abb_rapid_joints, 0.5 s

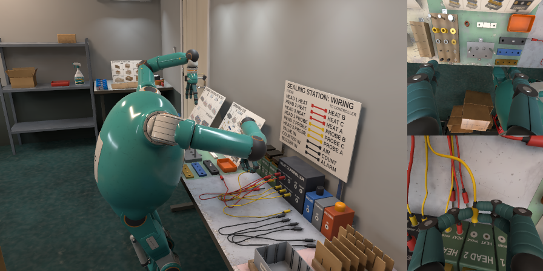R joints 81 35 -67 94 72 -98 -24, 465 -72 64, 4 -14 -99, -12 98 -15, 5, tips 0 -11 128, 12 10 130, -12 10 130. L joints 94 110 -53 124 -59 103 -46, 300 360 337, 0 0 -100, 0 -100 0, 126, tips 0 75 145, 12 -74 147, -12 -74 147. Torso joints 468. Base. Camera -164 -1268 733, 29 89 -34, 95 -31 1
T_ROB_R: MoveAbsJ [81.5,34.7,-67.2,93.8,71.7,-98.1,-23.6], vmax, fine, tool0;
T_ROB_R: g_MoveTo 4.5;
T_ROB_R: Set_thumb [0.0,-11.5,128.2];
T_ROB_R: Set_index [11.5,9.9,129.8];
T_ROB_R: Set_middle [-11.5,10.3,129.7];
T_ROB_L: MoveAbsJ [94.0,109.5,-52.7,124.1,-58.5,102.9,-46.4], vmax, fine, tool0;
T_ROB_L: g_MoveTo 126.1;
T_ROB_L: Set_thumb [0.0,75.1,145.4];
T_ROB_L: Set_index [11.5,-74.0,146.6];
T_ROB_L: Set_middle [-11.5,-74.0,146.6];
Set_torso [468.4];
Set_base [0.0,0.0,0.0];

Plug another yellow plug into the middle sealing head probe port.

T_ROB_R: MoveAbsJ [82.3,30.4,-68.3,81.6,69.6,-96.7,-24.2], vmax, fine, tool0;
T_ROB_R: g_MoveTo 0.0;
T_ROB_R: Set_thumb [0.0,-1.9,122.5];
T_ROB_R: Set_index [11.5,0.9,124.7];
T_ROB_R: Set_middle [-11.5,1.4,125.1];
Set_base [0.1,0.0,0.0];
